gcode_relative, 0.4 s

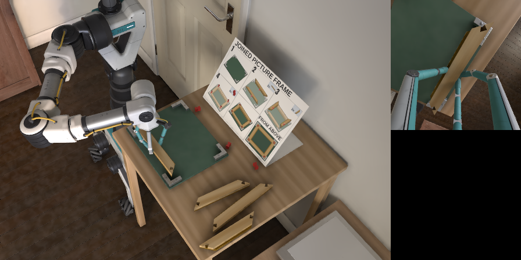R 479 -98 906, 6 2 -100, 3 -100 -1, 27, tips 0 -29 199, 9 12 196, -9 12 196. Base. Camera 1371 -480 2322, -50 32 -81, 53 85 1

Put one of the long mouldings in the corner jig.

G91 G1 X-0.1 Y-0.8 Z-9.9 A0.9 B-0.5 C0.0 S11.6
